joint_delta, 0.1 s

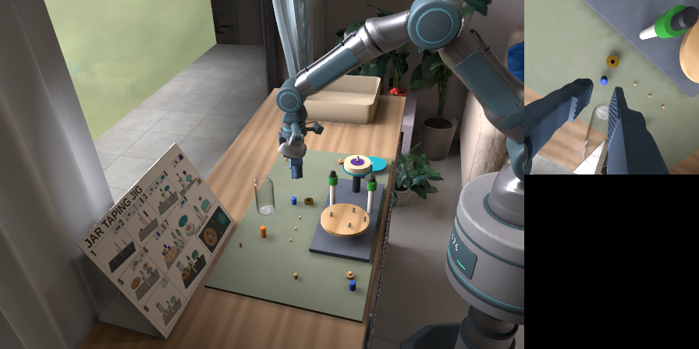R joints 20 36 91 0 53 -21, 588 -203 132, -1 1 -100, 0 100 1, 26. Torso joints 228. Base. Camera 677 841 856, 1 -82 -57, -100 4 -8

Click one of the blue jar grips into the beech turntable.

R497540499499453509500 B500500500
